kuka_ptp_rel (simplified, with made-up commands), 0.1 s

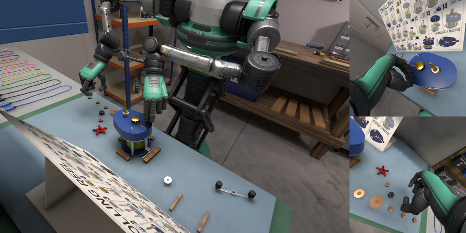R joints 92 67 -109 119 41 -54 72, 483 -235 113, 0 0 -100, 100 -1 0, 18, tips 17 24 106, 17 70 108, 7 43 74, -10 41 66, -21 39 59. L joints 75 22 -84 102 37 -111 115, 482 51 152, 3 2 -100, -73 -69 -3, 18, tips 15 -30 125, 24 -63 125, 6 -64 126, -10 -40 66, -21 -39 60. Torso joints 292. Base. Camera 857 358 525, -70 -38 -60, -56 82 12

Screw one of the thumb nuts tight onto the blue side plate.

R: GRIP(18.2)
L: PTP_REL {A1 0.28, A2 1.33, A3 -0.59, A4 1.76, A5 -0.62, A6 1.94, A7 -2.36}
L: GRIP(2.8)
L: SET_thumb({thumb_x 0.1, thumb_y -4.5, thumb_z -0.8})
L: SET_index({index_x -1.0, index_y 0.6, index_z -0.9})
L: SET_middle({middle_x 0.0, middle_y 2.5, middle_z -0.7})
L: SET_ring({ring_x 0.0, ring_y 0.0, ring_z -2.2})
